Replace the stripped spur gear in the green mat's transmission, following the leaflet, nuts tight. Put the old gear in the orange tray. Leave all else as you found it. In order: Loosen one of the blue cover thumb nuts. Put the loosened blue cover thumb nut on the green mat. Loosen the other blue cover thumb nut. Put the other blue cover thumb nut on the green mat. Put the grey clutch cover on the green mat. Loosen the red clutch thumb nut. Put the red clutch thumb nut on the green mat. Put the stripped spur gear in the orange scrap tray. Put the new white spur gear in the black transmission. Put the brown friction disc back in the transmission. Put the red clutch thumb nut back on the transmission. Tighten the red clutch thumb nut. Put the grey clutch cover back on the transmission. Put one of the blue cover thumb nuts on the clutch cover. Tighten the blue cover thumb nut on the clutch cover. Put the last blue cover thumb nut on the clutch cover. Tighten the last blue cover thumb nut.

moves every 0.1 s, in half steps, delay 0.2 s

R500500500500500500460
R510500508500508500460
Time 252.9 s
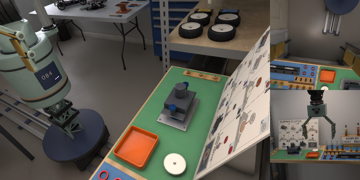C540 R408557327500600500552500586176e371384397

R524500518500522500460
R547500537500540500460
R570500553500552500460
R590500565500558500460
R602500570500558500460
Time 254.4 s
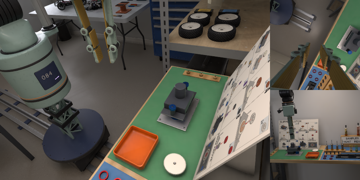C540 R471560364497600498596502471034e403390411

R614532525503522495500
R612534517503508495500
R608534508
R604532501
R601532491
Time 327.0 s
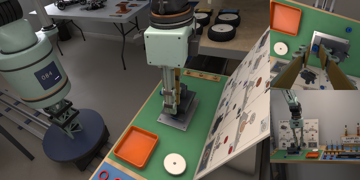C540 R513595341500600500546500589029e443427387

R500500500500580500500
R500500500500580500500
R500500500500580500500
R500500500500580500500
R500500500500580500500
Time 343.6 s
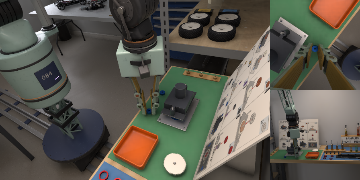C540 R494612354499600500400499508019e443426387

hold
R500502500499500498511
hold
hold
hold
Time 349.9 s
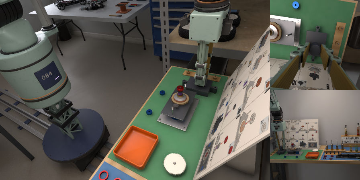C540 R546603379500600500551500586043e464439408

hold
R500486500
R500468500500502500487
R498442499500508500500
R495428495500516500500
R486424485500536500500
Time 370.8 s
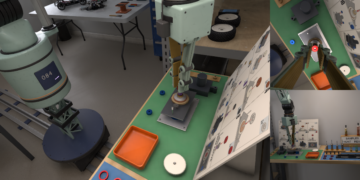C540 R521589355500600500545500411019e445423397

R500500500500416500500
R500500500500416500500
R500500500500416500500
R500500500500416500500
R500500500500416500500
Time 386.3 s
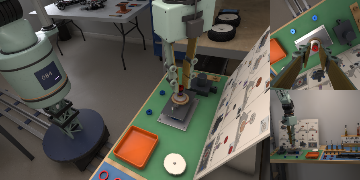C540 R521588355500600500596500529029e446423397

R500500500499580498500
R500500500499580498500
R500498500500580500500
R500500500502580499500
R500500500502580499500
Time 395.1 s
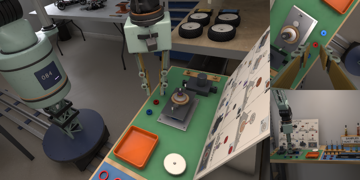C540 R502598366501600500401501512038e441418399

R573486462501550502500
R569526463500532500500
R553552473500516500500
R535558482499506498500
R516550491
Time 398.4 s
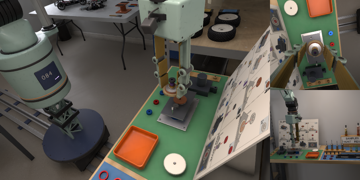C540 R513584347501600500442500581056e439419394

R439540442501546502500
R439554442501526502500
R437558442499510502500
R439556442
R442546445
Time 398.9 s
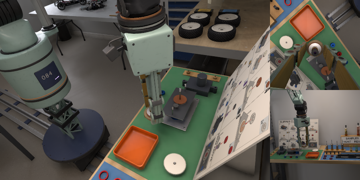C540 R497593332500600501480499598056e433421382

R448536452
R460524465
R475514478
R489506491
hold
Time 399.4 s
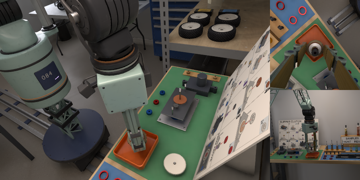C540 R484603320500600501480499598056e430426371

hold
hold
hold
R500510500
R499522502
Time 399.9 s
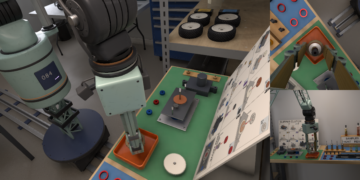C540 R483603320500600500480500598056e429426370

R499532502
R499532502
R500528500
R500524500
R500514500
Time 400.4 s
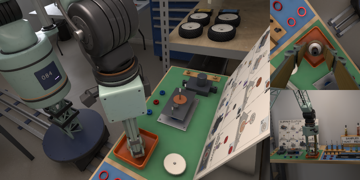C540 R483609320499600500480500598056e431429368

R500508500
hold
hold
R500502500500500500510
R500502500500500500507
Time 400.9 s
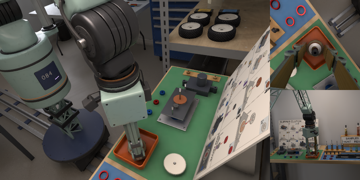C540 R483612320500600500480500598056e433431367

hold
hold
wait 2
R500486500
R500470500500502500506
R503446497500506500500
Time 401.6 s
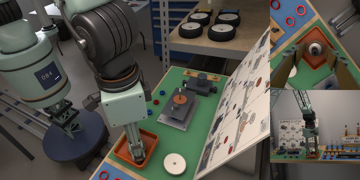C540 R483612320500600500480500598064e433432367

R512434492500508500500
R532444481502506499500
R552464469
R571490456
R582502449
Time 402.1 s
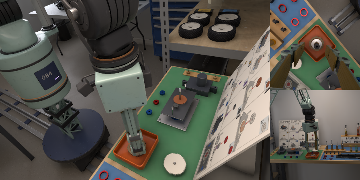C540 R486599318501600499484501599070e429425371

R580518451
R570530458498500499500
R550528472
R530518481
R514508492
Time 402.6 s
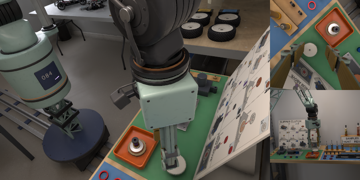C540 R504601307499600501484499599070e439439366

R505504497
hold
hold
R502512501
R505526503
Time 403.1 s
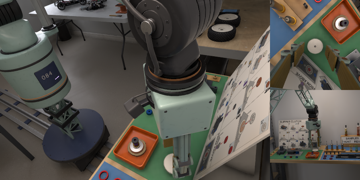C540 R508603305500600500484500599070e441442364

R502534501
R500532500
R500524500
R500518500
hold
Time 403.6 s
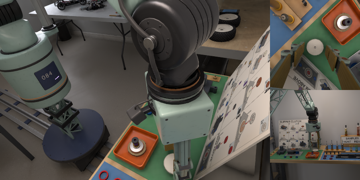C540 R509609305500600500484500599070e443445363

hold
hold
R500500500500500500460
R500500500500500500460
R500500500500500500460
hold
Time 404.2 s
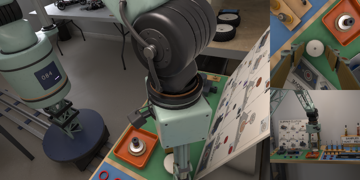C540 R509611305500600500484500599070e443446363

R500500500500500500460
R500500500500500500490
R500500500500500500490
R500500500500500500490
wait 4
R501486502
R502468506500496500500
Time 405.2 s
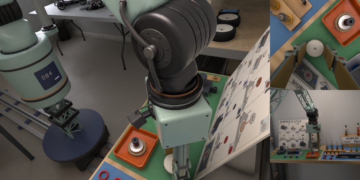C540 R509611305500600500484500599056e443446363

R505448519500478500500
R511438541500458500500
R516432568501440502500
R523430591501428502500
R529434606501424504500
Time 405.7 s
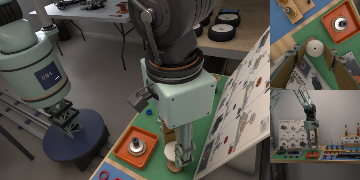C540 R510600310501600499465501593056e441439367

R530436612503426503500
R531452614503440503500
R528472613505458503500
R526492603504478501500
R522506587
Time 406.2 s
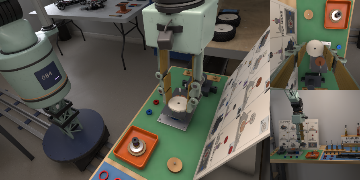C540 R517585338501600498417502556056e441425387

R517512562
R510514539
R505508517
hold
hold
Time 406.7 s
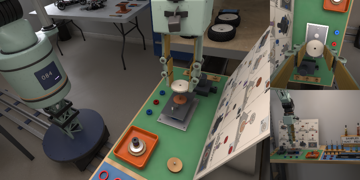C540 R521586355500600499414501551056e444422397

hold
R500504500
R500506500
R500508500
R500506500
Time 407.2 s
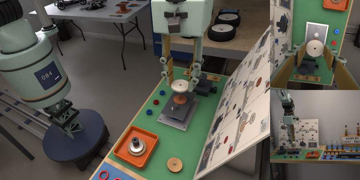C540 R522587355500600500414500551056e445422397

R500506500
R500506500
R500506500
hold
hold
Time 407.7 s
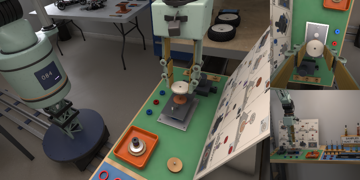C540 R522588355500600500414500551056e445423397

hold
R500512500
R500522500
R502532499
R500534500
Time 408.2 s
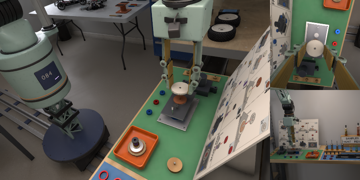C540 R522590355500600500414500551056e446424396

R500536500
R500532500
R502526499
R502520499
R500514500
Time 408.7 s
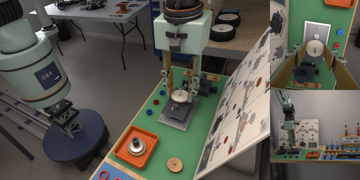C540 R522598355500600501414499551056e449429394

R500508500
hold
hold
R500502500500500500510
hold
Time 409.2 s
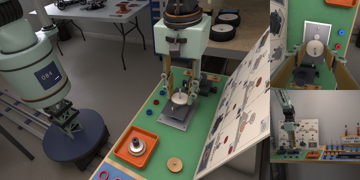C540 R522601355500600500414500551056e451430394

hold
R500502500
hold
hold
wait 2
R499486498500502500500
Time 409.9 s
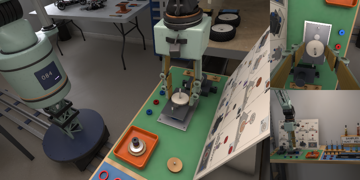C540 R522601355500600500414500551067e451430394

R495472495500508500486
R481468482500528500500
R464478468500548500500
R444490447500564500500
R428494434500572500500
R418500427500574500500
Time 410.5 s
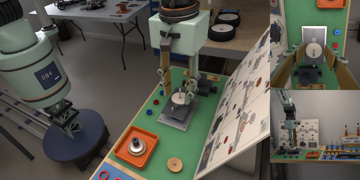C540 R518596352500600500425500567056e446426393

R418502425501568502500
R417500423501548502500
R418502425499528502500
R424510433
R437520444499502502500
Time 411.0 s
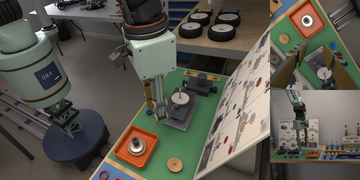C540 R498595333501600501475500597053e435423381

R457522458
R472516474
R489508489
hold
R500500500
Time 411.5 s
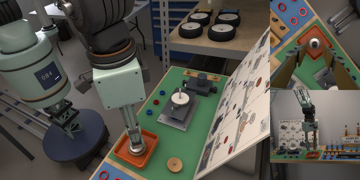C540 R484599321501600501480499598053e428424371

hold
hold
hold
R500516500
R500530500
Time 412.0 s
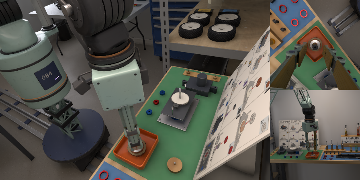C540 R483599320500600500480500598053e428424371

R500542500
R500540500
R500536500
R500530500
R501520502
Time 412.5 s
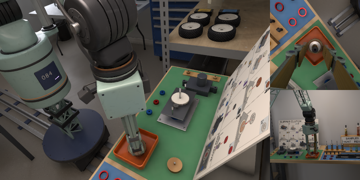C540 R483607320500600500480500598053e431428369

R500510500
R500504500
hold
hold
R500504500500500500490
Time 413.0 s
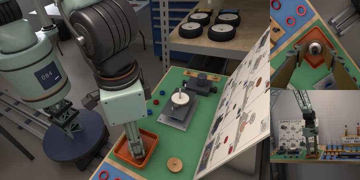C540 R483611320500600500480500598053e432431367

R500504500500500500490
R500504500500500500490
R500504500500500500460
R500504500500500500490
R500504500500500500490
R500504500500500500490
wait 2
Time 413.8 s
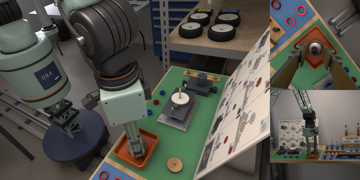C540 R483611320500600500480500598044e432431367

hold
hold
hold
R500492500
R501478502
R506456507500490500500
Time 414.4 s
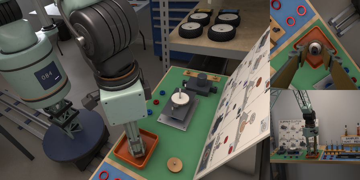C540 R483611320500600500480500598043e432431367

R514442515500476500500
R531438529501458502500
R546438541501442502500
R557440551501432502500
R558440553500430500500
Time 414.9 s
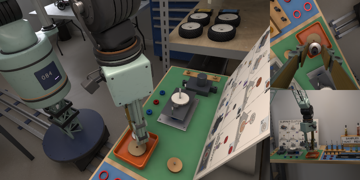C540 R487598324501600500459501591043e430424373

R558444553502436499500
R558454553502444499500
R560472552502464499500
R558490555502482499500
R560500552
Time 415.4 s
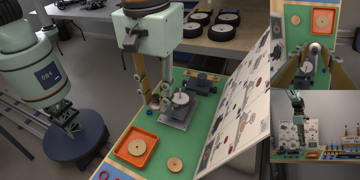C540 R501585336500600499419501558043e433418387

R558500553
R555506549
R552512546
R538514533
R523510523
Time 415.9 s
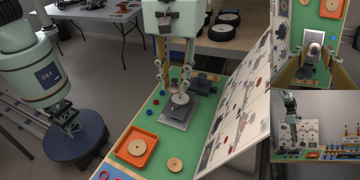C540 R517585351499600499414500552043e441420395

R511504510
hold
hold
hold
R500502500
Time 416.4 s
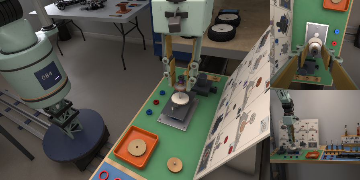C540 R522586355500600500414500552043e445422397

R500504500
R500506500
R500506500
R500508500
R500506500
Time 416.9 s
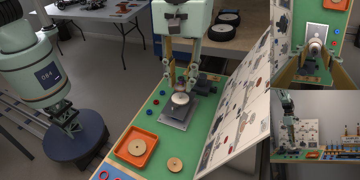C540 R522587355500600500414500552043e445423397

R500506500
R500504500
R500504500
hold
hold
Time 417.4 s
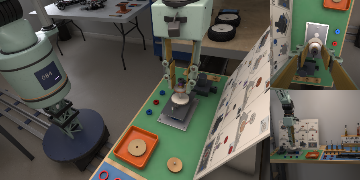C540 R522589355500600500414501552043e445423397

R500508500
R500518500
R500530500
R500532500
R500532500
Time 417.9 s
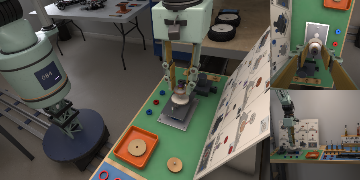C540 R522591355500600500414501552043e446424396

R500526500
R500520500
R500518500
R500512500
R500508500
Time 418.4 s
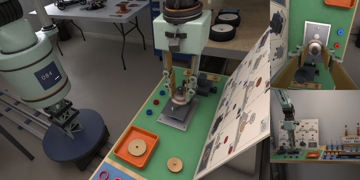C540 R522598355500600500414500552043e449428395

hold
hold
R500504500500500500510
hold
hold
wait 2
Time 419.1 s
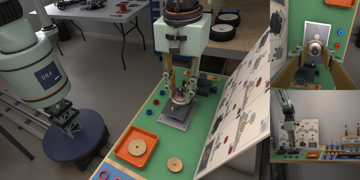C540 R522599355500600500414500552043e450429394

hold
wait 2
R500490500
R498476501500498500490
R495450503500492500480
R487434506500480500500
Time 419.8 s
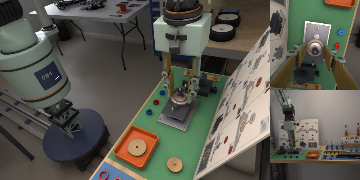C540 R522599355500600500414500552053e450429394

R473436514500460500500
R458454522500444500500
R446490529501436502500
R437520534501432502500
R440550531501432502500
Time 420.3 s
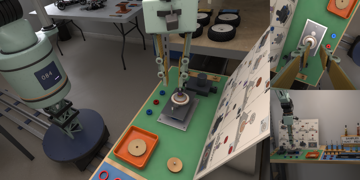C540 R516586358501600499404501527033e441418399

R449562526501432502500
R465564518501432504500
R478556512501434504500
R489544505501442502500
R497534503500452500500
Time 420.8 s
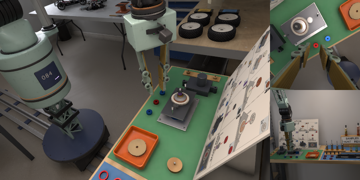C540 R502598365501600499408500461033e440417399

R500522500500470500500
R500514500
R500506500500498500500
R500502500
hold
